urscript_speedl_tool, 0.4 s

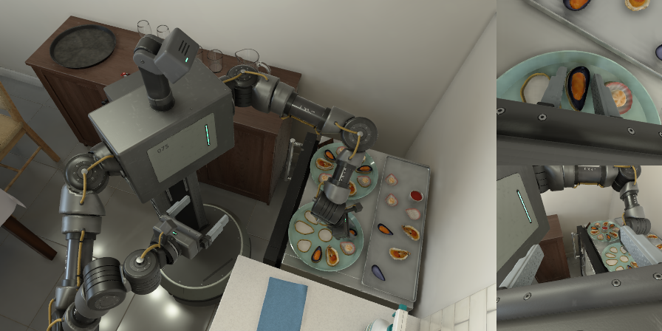R -106 835 402, 55 24 80, 83 -17 -52, 110. L 374 1257 524, 60 80 -3, -6 0 -100, 36. Base. Camera 1256, 0 84 54, 100 0 0

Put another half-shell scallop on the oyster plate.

speedl(in_tool([0.000, 0.000, 0.000, 0.00, 0.00, 0.00]), a=5) # right
rq_move(0) # right
speedl(in_tool([0.126, -0.050, -0.067, 0.30, 0.00, -0.40]), a=5) # left
rq_move(123) # left
set_base([0.000, 0.000, 0.000])
